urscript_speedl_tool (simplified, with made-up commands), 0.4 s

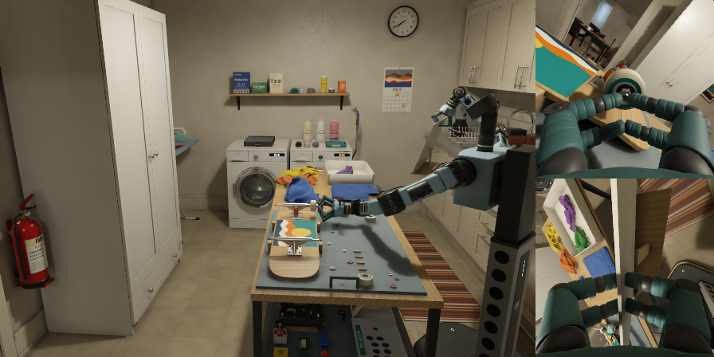R 980 328 2290, -37 90 23, 76 44 -48, 0, tips 19 -7 107, 19 5 107, -19 6 107, -19 -7 108. L 225 646 1813, -100 0 9, 7 -61 79, 4, tips 19 10 110, 19 -10 110, -19 -6 107, -19 6 107. Base. Camera 738, 0 26 96, 100 1 0

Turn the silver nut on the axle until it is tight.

right: speedl(in_tool([-0.001, 0.000, 0.000, 0.00, 0.00, 0.00]), a=5)
right: rq_move(255)
right: set_thumb([0.000, 0.000, 0.000])
right: set_index([0.000, 0.000, 0.000])
right: set_middle([0.000, 0.000, 0.000])
right: set_ring([0.000, 0.000, 0.000])
left: speedl(in_tool([0.000, -0.001, 0.001, 0.00, 0.00, 0.00]), a=5)
left: rq_move(198)
left: set_thumb([0.000, 0.033, 0.004])
left: set_index([0.000, -0.034, 0.006])
left: set_middle([0.000, -0.038, 0.007])
left: set_ring([0.000, 0.038, 0.007])
set_base([0.000, 0.000, 0.000])
